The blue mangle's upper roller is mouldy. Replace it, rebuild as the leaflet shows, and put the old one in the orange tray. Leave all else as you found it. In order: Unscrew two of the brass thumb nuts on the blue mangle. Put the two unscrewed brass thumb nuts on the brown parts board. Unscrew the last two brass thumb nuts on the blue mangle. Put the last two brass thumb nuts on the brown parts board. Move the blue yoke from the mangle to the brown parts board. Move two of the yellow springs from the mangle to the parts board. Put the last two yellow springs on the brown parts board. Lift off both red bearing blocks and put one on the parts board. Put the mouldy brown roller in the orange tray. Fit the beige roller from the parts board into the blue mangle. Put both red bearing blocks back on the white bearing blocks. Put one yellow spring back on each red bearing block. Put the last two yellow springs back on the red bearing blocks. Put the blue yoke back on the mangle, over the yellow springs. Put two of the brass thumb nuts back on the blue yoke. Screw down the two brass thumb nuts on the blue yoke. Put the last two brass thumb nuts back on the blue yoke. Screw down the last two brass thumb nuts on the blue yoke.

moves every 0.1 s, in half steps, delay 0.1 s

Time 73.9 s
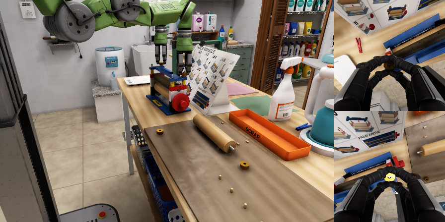C524 R520562498500600500509500400000t519497646i518504646m482503645r482497646e465495443 L494561555500600500492500400000t519505646i518493646m482494646r482505645e427502517

R497500499500412500500t500506497i500490495m500491496r500511495 L495498498500412500500
R497500499500392500500t500507497i500488495m500490495r500512494 L495498498500392500500
R497500499500388500500 L496498499500386500500
R497500497500386500500i500486493m500489494r500513493 L495500498500386500500
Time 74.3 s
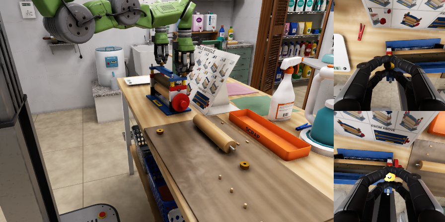C524 R520562498500600500559500419000t519498646i518505646m482503645r482497646e465498444 L494561555500600500543500410000t519506646i518494646m482494646r482505645e427505517

R497500499500386500500t499509495i500485492m500488494r500515492 L495500498501386502500
R497502499500388500500t499508496 L497498497499386503500
R497500499500388500500 L497498497500386500500
R497500499500388500500 L497500497500386500500
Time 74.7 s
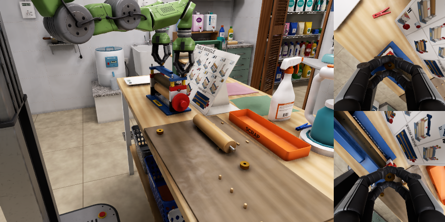C524 R520562498500600500599500490000t519498645i518505646m482503645r482496646e465501444 L494561555500600500596500472000t519506646i518495646m482496645r482503645e427509517

R497500499501388502500i500485493 L496500499500388500500
R497500499501388502500 L496498499500388500500
R497500499500388500500 L497498499501388502500
R497500497500388500500 L497500499499388503500
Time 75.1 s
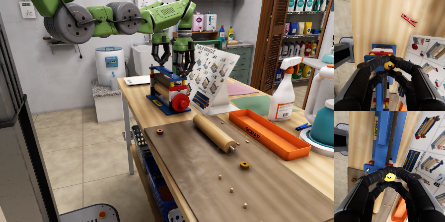C524 R520562498500600500574500567000t519498646i518504646m482502645r482495647e466505444 L494561555501600500585499553000t519506646i518495646m482497645r482503645e428514517

R497500497500386500500 L496500499498388501500
R497500499500386500500 L496498499500386500500t500490495
R497500499500388500500 L495498498501388502500m500512494
R497500497500388500500 L495500498501388502500
